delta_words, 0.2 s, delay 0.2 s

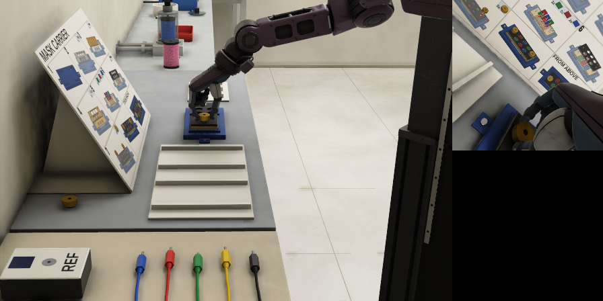R -44 474 1344, 0 100 0, -100 0 -3, 11, tips 9 23 105, 17 55 105, 5 37 61, -8 35 55, -18 33 50. Base. Camera 522, 0 38 92, 100 -1 0

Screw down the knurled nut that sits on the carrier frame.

R right 0 tipaway 0 open 3t506496500i495505500m500500500r500500500l500500500 B500500500
